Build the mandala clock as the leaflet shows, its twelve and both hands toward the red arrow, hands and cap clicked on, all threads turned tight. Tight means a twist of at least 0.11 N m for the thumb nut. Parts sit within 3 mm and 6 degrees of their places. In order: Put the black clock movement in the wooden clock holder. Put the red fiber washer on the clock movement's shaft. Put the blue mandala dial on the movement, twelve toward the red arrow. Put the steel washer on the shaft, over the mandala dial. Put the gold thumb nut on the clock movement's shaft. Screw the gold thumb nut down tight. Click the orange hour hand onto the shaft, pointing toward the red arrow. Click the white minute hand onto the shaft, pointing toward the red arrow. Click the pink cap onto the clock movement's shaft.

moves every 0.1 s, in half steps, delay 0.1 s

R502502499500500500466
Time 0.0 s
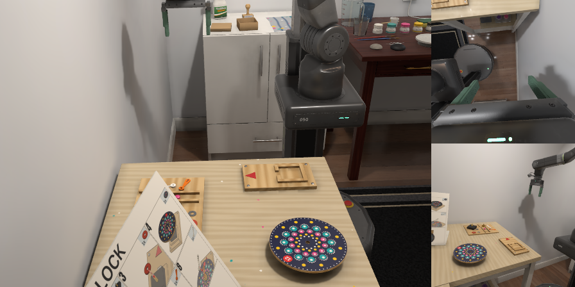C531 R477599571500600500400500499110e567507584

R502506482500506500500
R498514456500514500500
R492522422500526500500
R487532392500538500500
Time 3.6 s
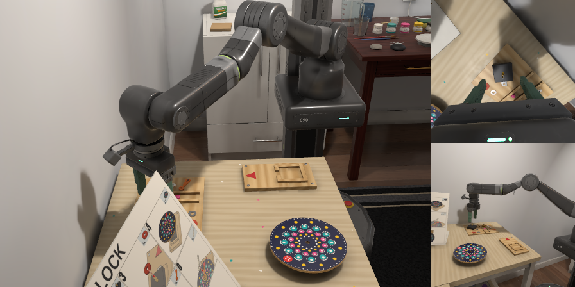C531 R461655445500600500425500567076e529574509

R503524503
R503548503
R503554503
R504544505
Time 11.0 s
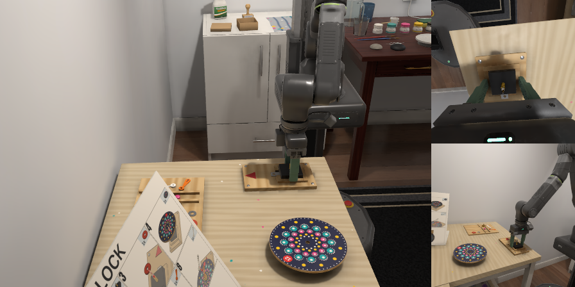C531 R545667489500600500501500400068e573527527

R500436500
R497428497
R477442483500508500472
R447470460500518500500
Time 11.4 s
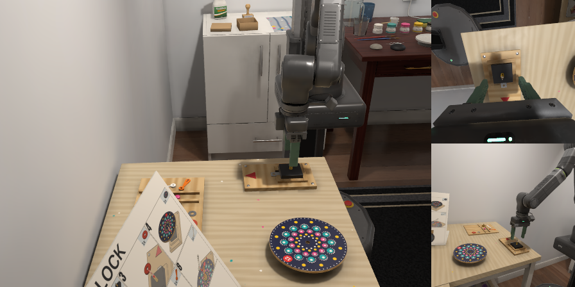C531 R543654488500600500501500400068e574522534

R418500441500528500500
R400516427500536500500
R391520421500542500500
R388520418500544500500
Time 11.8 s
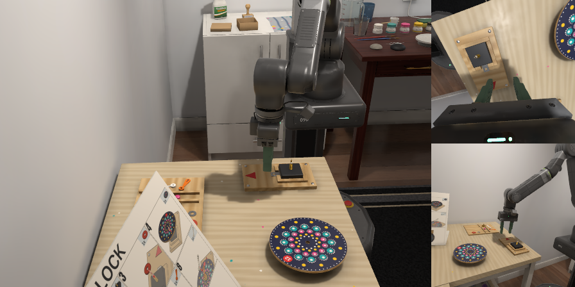C531 R525654475500600500478500402040e566527529

R388520418499546503500
R389522420499546503500
R389520420498544501500
R389520422498540501500
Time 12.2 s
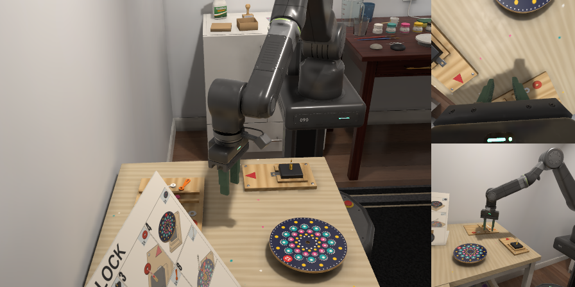C531 R501658457500600501447501415040e552542517

R406518431499532503500
R432514449499522503500
R461508470498512501500
R485504489498506501500
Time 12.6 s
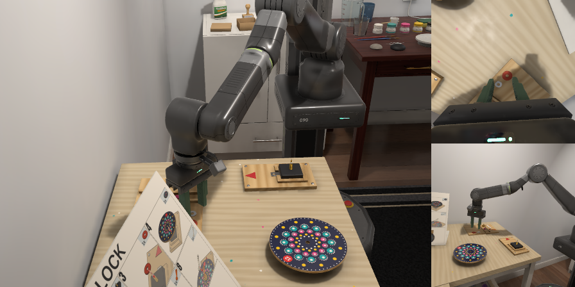C531 R482662444500600500431500428040e541561508

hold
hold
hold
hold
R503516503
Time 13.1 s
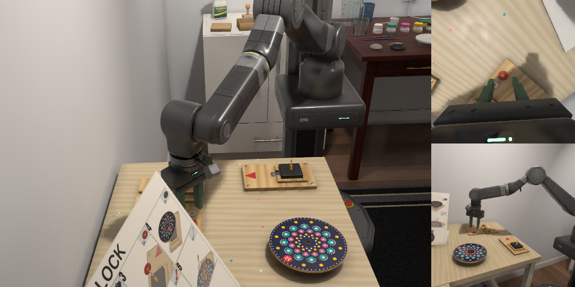C531 R481662443500600500430500429040e539564507

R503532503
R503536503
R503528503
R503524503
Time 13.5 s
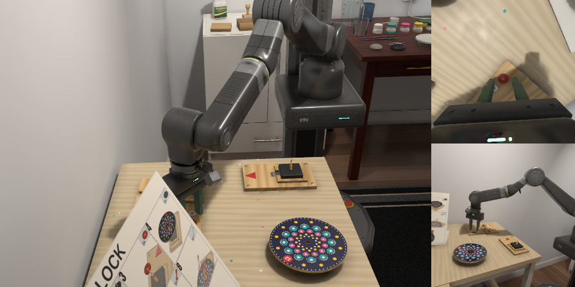C531 R481667443500600500430500429040e539567506

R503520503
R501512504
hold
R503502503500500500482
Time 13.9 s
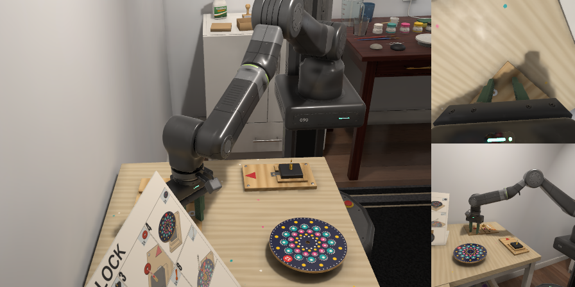C531 R481671443500600500430500429040e538569506

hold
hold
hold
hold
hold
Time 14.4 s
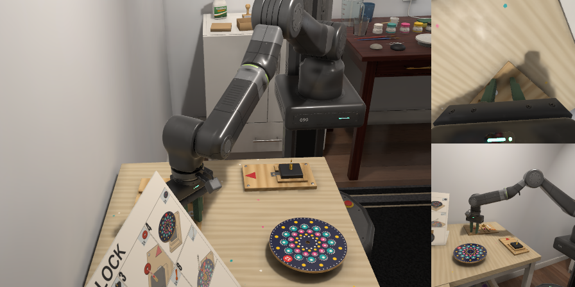C531 R481671443500600500430500429022e538569506

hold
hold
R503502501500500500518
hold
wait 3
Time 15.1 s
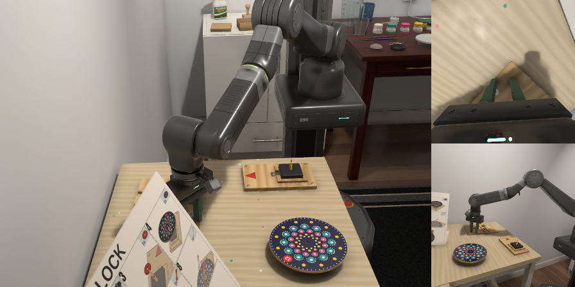C531 R481671443500600500430500429040e538569505

hold
R503492503
R503472503
R503456503
R503454503
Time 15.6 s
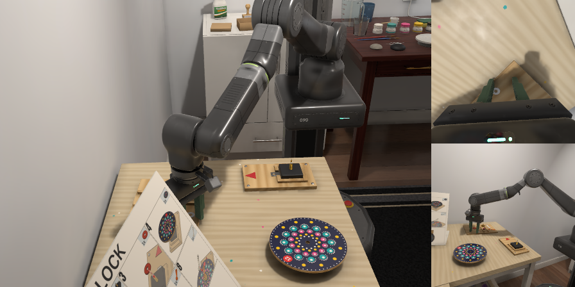C531 R481669443500600500430500429040e539568506

R503468503
R501484502
hold
hold
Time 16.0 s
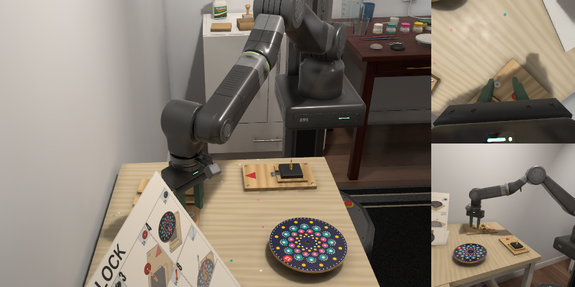C531 R481662443500600500430500429040e540564507

hold
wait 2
R504500505
hold
hold
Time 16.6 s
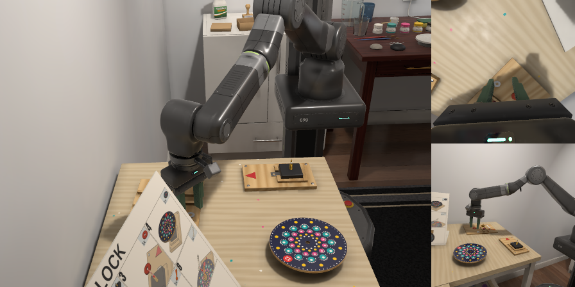C531 R481662443500600500430500429040e539564508

hold
R482500509
R460500517
R436500528
R428500531
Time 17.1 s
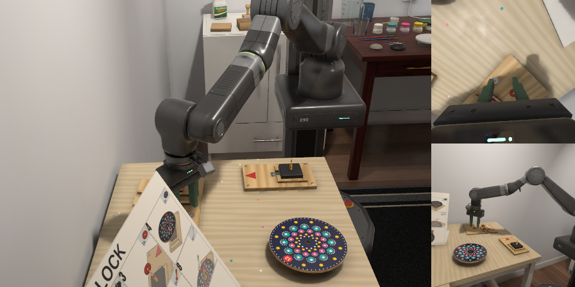C531 R476662445500600500430500429040e537565508

R438502528
R458500520
R483500511
hold
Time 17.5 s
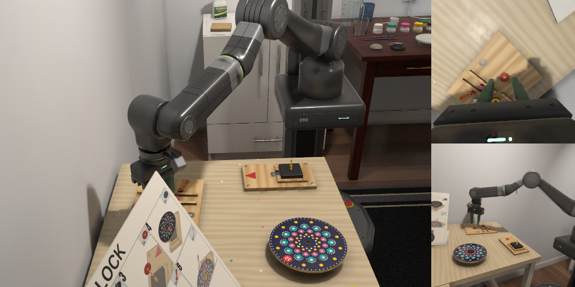C531 R463662449501600500430500429040e530570510

hold
hold
hold
R503516501
R503534501
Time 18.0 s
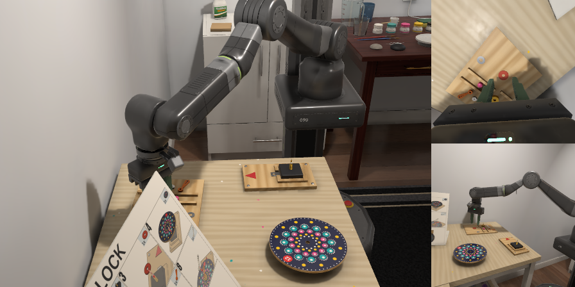C531 R463662450500600500430500429040e529571510

R503538503
R503530503
R503522503
R503520503
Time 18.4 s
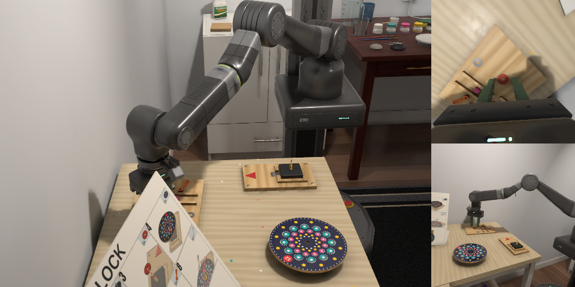C531 R462669450500600500430500429040e528574509

R504512505
hold
R503502503
R503502503500500500482
